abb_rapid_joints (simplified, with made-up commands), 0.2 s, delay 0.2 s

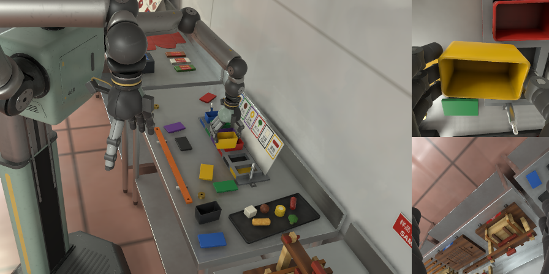R joints -15 146 35 102 -84 54 41, 456 -310 549, 0 0 -100, 0 100 0, 126, tips 0 -75 145, 23 74 147, 0 74 147, -23 74 147. L joints 92 58 -112 88 -70 2 -27, 528 413 126, 0 -1 -100, 84 54 -1, 81, tips 0 53 145, 23 -46 147, 0 -46 147, -23 -46 147. Torso joints 821. Base. Camera 797 -956 1101, -20 79 -58, 94 32 11
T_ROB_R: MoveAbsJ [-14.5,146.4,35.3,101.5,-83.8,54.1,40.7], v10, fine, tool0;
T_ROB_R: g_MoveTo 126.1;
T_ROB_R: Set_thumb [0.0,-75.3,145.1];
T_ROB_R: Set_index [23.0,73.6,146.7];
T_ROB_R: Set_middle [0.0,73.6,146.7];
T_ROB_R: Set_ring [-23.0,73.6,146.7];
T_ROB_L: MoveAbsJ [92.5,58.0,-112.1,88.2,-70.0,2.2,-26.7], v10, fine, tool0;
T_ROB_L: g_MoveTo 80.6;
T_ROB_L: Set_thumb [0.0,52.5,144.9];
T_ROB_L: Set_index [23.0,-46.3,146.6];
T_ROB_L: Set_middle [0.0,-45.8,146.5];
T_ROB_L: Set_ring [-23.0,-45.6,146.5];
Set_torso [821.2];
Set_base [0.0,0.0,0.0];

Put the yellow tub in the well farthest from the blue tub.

T_ROB_R: MoveAbsJ [-14.2,146.7,35.2,101.3,-84.2,54.5,40.2], v10, fine, tool0;
T_ROB_L: MoveAbsJ [90.0,39.4,-113.4,63.3,-68.5,10.3,-26.0], v500, fine, tool0;
T_ROB_L: g_MoveTo 65.9;
T_ROB_L: Set_thumb [0.0,41.7,145.2];
T_ROB_L: Set_index [23.0,-40.7,146.5];
T_ROB_L: Set_middle [0.0,-38.6,146.3];
T_ROB_L: Set_ring [-23.0,-38.4,146.3];
Set_torso [818.3];
Set_base [-0.1,0.1,0.0];
